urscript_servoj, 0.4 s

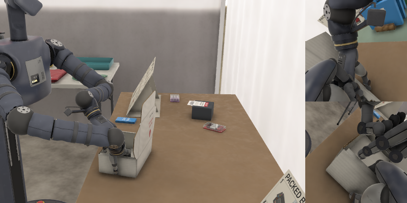R joints 69 37 -85 64 116 -69 -86, 565 -182 803, 0 0 -100, -20 98 0, 8, tips 15 45 123, 21 69 125, 4 67 125, -12 63 120, -27 68 109. L joints 59 -1 -78 91 20 -78 61, 514 -168 885, 13 -6 -99, -91 40 -14, 0, tips 21 -44 80, 18 -47 124, 6 -43 75, -10 -40 66, -22 -39 60. Torso joints 677. Base. Camera 1026 -1304 1516, -26 91 -33, 96 27 1
servoj([1.1995, 0.6388, -1.4847, 1.1182, 2.0327, -1.1994, -1.4948]) # right
rq_move(235) # right
set_thumb([0.015, 0.045, 0.123]) # right
set_index([0.021, 0.069, 0.125]) # right
set_middle([0.004, 0.067, 0.125]) # right
set_ring([-0.012, 0.063, 0.120]) # right
set_little([-0.027, 0.068, 0.109]) # right
servoj([1.0351, -0.0116, -1.3534, 1.5822, 0.3452, -1.3699, 1.0649]) # left
rq_move(255) # left
set_thumb([0.021, -0.044, 0.080]) # left
set_index([0.018, -0.047, 0.124]) # left
set_middle([0.006, -0.043, 0.075]) # left
set_ring([-0.010, -0.040, 0.066]) # left
set_little([-0.022, -0.039, 0.060]) # left
set_torso([0.677])
set_base([0.000, 0.000, 0.0000])

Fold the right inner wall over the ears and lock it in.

servoj([1.1984, 0.6383, -1.4837, 1.1160, 2.0337, -1.1998, -1.4971]) # right
rq_move(254) # right
set_thumb([0.015, 0.048, 0.122]) # right
set_index([0.021, 0.066, 0.124]) # right
set_middle([0.003, 0.067, 0.124]) # right
set_ring([-0.012, 0.062, 0.120]) # right
servoj([1.0201, -0.0065, -1.3624, 1.5731, 0.3306, -1.3518, 1.0682]) # left
set_index([0.018, -0.048, 0.125]) # left
set_little([-0.022, -0.038, 0.060]) # left
set_base([0.000, 0.000, 0.0003])
